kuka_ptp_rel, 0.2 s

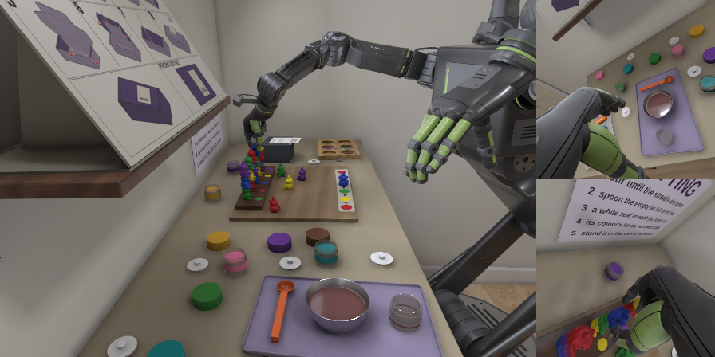R joints 108 25 -123 73 77 -86 114, 610 -272 134, 1 -3 -100, 37 -93 3, 22, tips 15 21 125, 15 73 126, 6 44 72, -10 39 62, -22 40 57. L joints 36 86 -4 118 84 -87 28, 397 400 273, 0 0 -100, -100 0 0, 96, tips 15 12 123, 21 -106 124, 4 -106 125, -13 -107 122, -28 -104 102. Torso joints 349. Base. Camera 714 834 458, -12 -92 -37, -99 15 -6

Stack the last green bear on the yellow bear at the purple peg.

R: PTP_REL {A1 1.09, A2 0.66, A3 0.38, A4 1.10, A5 0.09, A6 -0.68, A7 -0.59}
R: GRIP(17.9)
R: SET_thumb({thumb_x -0.1, thumb_y 1.6, thumb_z 0.0})
R: SET_index({index_x 0.0, index_y -1.6, index_z 0.0})
R: SET_ring({ring_x 0.0, ring_y -0.1, ring_z 1.2})
R: SET_little({little_x -0.1, little_y -0.3, little_z 1.0})
L: PTP_REL {A1 -0.09, A2 0.09, A3 0.06, A4 0.02, A5 0.06, A6 0.08, A7 0.02}
